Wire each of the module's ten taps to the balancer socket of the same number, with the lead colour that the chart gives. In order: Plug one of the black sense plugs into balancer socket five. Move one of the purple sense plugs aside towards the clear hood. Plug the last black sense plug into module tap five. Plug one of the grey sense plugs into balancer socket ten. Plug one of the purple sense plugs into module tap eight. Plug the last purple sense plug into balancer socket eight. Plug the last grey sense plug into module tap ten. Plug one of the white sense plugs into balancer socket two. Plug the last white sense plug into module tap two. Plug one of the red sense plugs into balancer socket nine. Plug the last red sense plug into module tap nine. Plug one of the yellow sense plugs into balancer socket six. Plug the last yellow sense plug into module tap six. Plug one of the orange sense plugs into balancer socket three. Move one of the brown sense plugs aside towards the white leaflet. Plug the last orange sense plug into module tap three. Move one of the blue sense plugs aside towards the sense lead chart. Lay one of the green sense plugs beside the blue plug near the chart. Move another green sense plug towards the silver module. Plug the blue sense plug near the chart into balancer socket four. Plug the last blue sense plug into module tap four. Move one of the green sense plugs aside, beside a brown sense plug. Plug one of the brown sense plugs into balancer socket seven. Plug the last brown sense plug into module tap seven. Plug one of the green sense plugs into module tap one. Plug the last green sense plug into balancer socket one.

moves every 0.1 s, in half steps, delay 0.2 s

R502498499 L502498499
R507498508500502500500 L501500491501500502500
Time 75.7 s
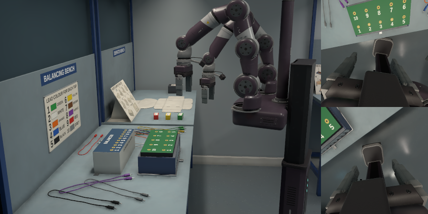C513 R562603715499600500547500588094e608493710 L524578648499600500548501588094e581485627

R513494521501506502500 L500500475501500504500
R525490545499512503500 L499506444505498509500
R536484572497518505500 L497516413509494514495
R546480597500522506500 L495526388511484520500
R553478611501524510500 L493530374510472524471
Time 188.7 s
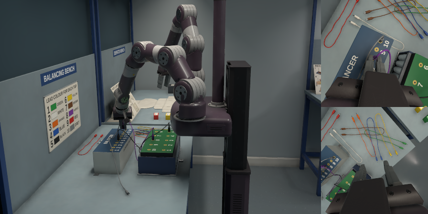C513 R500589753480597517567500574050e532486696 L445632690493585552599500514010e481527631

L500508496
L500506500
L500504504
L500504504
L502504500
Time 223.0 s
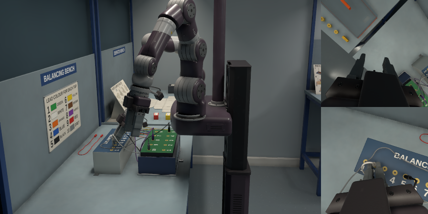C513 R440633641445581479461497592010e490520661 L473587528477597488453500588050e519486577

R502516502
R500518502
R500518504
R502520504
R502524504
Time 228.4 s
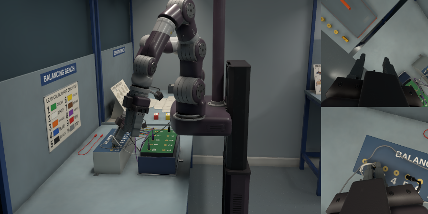C513 R440636641450584479461500592010e488521661 L472587528477597488453500588050e519486577

R504484502
R500486502
R498490502
R500496502
hold
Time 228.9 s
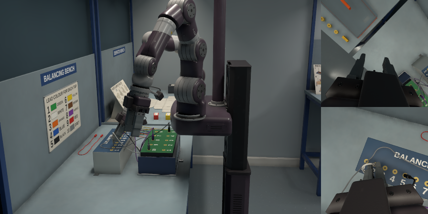C513 R441631641450584479461500592010e490517662 L473587528477597488453500588050e519486577

hold
R502506504500500502500
R502512504498500504500
R500510502
R498506500
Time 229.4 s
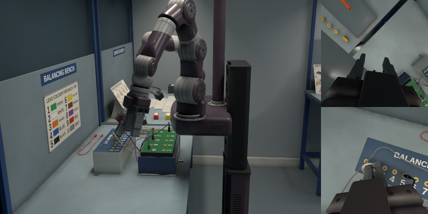C513 R441632641449584479461500592010e490518662 L473587528477597488453500588050e519486577

R498504500
R498504500
R500506502
R500510502
R500516502
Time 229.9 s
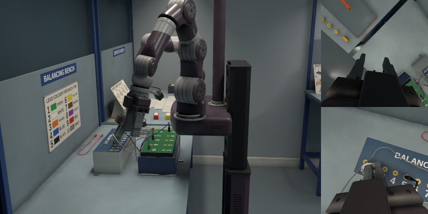C513 R440634641448583478461500592010e489520662 L473587528477597488453500588050e518486577

R500520502
R500518502
R500518502
R500522502
R500526502
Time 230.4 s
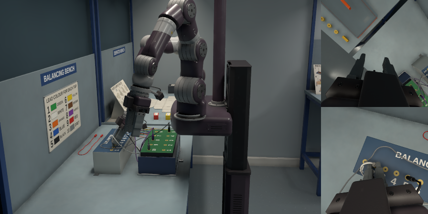C513 R440636641447582478461500592010e488522661 L473587528477597488453500588050e518486577

R500522502
hold
hold
R502508502
R504500503
R504496503
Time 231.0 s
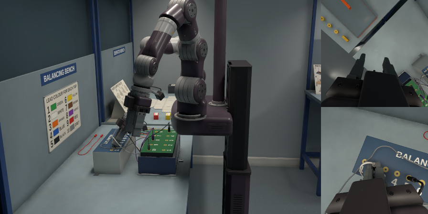C513 R440637641446581478461500592010e487523661 L473587528477597488453500588050e518486577

R504494502
hold
hold
hold
hold
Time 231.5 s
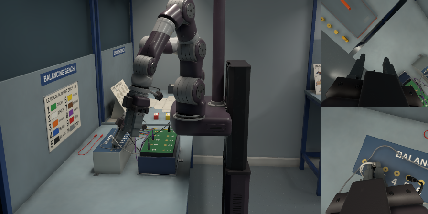C513 R440637641448583479461500592010e488522661 L472588528477597488453500588050e519486577

R504498503
R504502503500500500510
R504504503500500500509
R502500502
R504490503
R511476505
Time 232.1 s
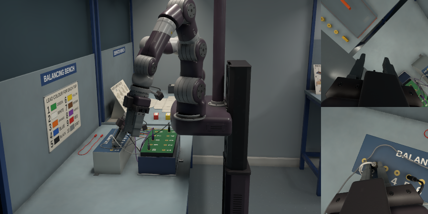C513 R441638641448583478461500592019e487523661 L473587528477597488453500588050e519486577

R525446511
R540416517
R551390522502494504500
R548380530509488505500
R523396556518480512500
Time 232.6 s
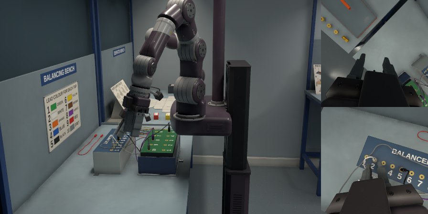C513 R446624644448583478461500592019e494513664 L472588528477597488453500588050e518486577

R490426586528472519500e548450551 Le500502500
R463464613539466524500
R447494627547462523500
R443510632555458524500
R443510632559456523505
